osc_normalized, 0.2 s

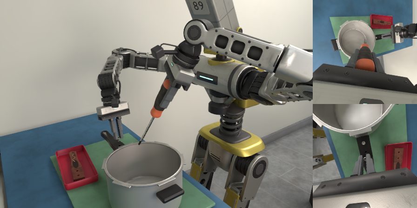R 454 -97 165, -1 25 -97, 100 3 0, 10. L 402 146 369, 28 -38 -88, -37 -89 27, 35. Base. Camera 766 728 611, -47 -81 -35, -86 52 -3

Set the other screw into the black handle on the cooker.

[0.018, 0.006, -0.003, 0.000, 0.000, 0.000, 0.86, 0.000, 0.000, 0.000, 0.000, 0.000, 0.000, 0.54, 0.000, 0.000, 0.000]
